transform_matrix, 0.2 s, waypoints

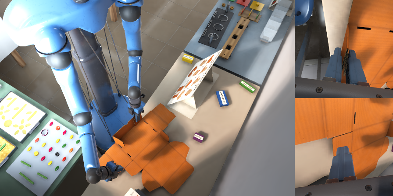R 526 -301 106, 5 57 -82, -22 80 55, 0. L 346 -23 65, 23 -20 -95, 97 8 21, 14. Base. Camera 897 -392 1507, -37 32 -87, 68 73 -2
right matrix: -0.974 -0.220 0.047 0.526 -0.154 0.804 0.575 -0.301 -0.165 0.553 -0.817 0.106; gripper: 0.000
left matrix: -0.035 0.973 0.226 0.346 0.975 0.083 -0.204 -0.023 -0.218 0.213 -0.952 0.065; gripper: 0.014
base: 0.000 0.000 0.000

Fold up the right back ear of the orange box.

right matrix: -0.995 -0.093 0.039 0.549 -0.048 0.779 0.625 -0.315 -0.089 0.620 -0.780 0.085
left matrix: -0.038 0.976 0.212 0.347 0.964 0.092 -0.251 -0.022 -0.264 0.195 -0.945 0.078; gripper: 0.000
